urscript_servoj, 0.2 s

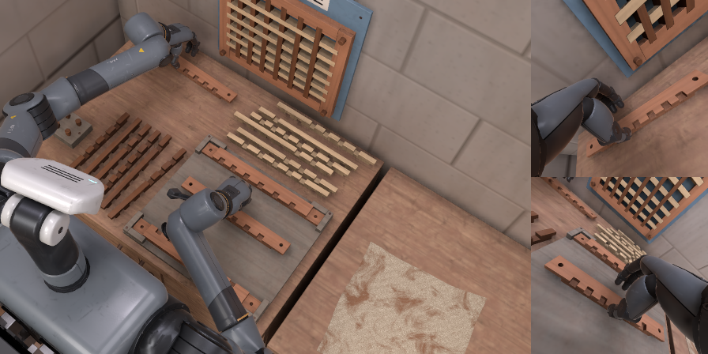R joints 15 21 -57 118 -12 -88 62, 461 0 933, 6 0 -100, 100 2 6, 39, tips 17 19 123, 26 75 124, 6 74 124, -13 40 67. L joints 42 45 -37 62 49 -46 18, 742 375 928, 6 -1 -100, -100 1 -6, 41, tips 17 -18 123, 26 -75 125, 6 -75 124, -13 -41 67. Torso joints 739. Base. Camera -75 -387 2264, 43 24 -87, 59 -81 7
servoj([0.2647, 0.3661, -0.9921, 2.0549, -0.2037, -1.5353, 1.0854]) # right
rq_move(150) # right
set_thumb([0.017, 0.019, 0.123]) # right
set_index([0.026, 0.075, 0.124]) # right
set_middle([0.006, 0.074, 0.124]) # right
set_ring([-0.013, 0.040, 0.067]) # right
servoj([0.7299, 0.7924, -0.6441, 1.0896, 0.8488, -0.7964, 0.3119]) # left
rq_move(147) # left
set_thumb([0.017, -0.018, 0.123]) # left
set_index([0.026, -0.075, 0.125]) # left
set_middle([0.006, -0.075, 0.124]) # left
set_ring([-0.013, -0.041, 0.067]) # left
set_torso([0.739])
set_base([0.000, 0.000, 0.0000])

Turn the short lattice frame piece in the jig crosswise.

servoj([0.2641, 0.3663, -0.9922, 2.0562, -0.2038, -1.5363, 1.0853]) # right
rq_move(149) # right
set_middle([0.006, 0.075, 0.124]) # right
set_ring([-0.013, 0.041, 0.067]) # right
servoj([0.7418, 0.7660, -0.6550, 1.0250, 0.8521, -0.7611, 0.2835]) # left
rq_move(148) # left
set_thumb([0.017, -0.017, 0.123]) # left
set_index([0.026, -0.076, 0.125]) # left
set_base([0.000, 0.000, -0.0001])
